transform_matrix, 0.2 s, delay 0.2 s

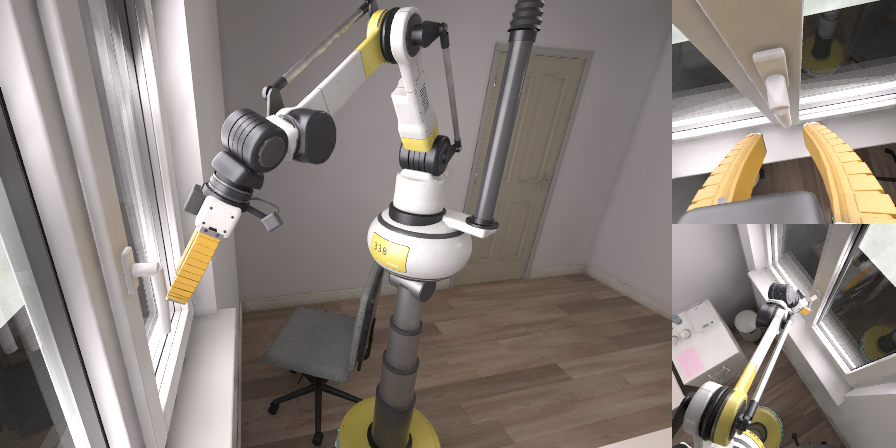R 773 88 1385, 44 -21 -87, -43 -90 0, 46. Camera 895 590 1685, -62 -70 -37, -76 65 4
matrix: 0.787 -0.434 0.438 0.773 -0.380 -0.901 -0.209 0.088 0.485 -0.002 -0.874 1.385; gripper: 0.046

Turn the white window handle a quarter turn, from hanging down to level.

matrix: 0.798 -0.442 0.409 0.802 -0.395 -0.897 -0.199 0.071 0.455 -0.003 -0.891 1.335
